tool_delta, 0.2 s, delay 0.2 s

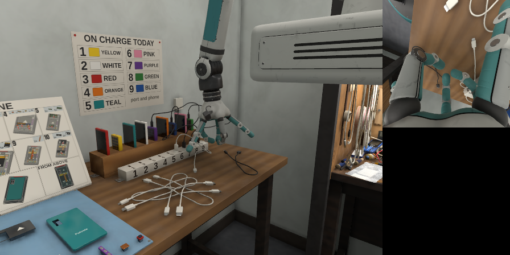R 86 254 834, 12 99 -1, -33 5 94, 19, tips 0 -18 132, 113 -37 129, 10 14 132, -11 14 133, -113 -37 129. Base. Camera 354, 0 23 97, 100 1 0

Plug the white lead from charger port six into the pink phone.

R521516496497505446501t500500500i501500499m500500500r500500500l500500500 B500500500
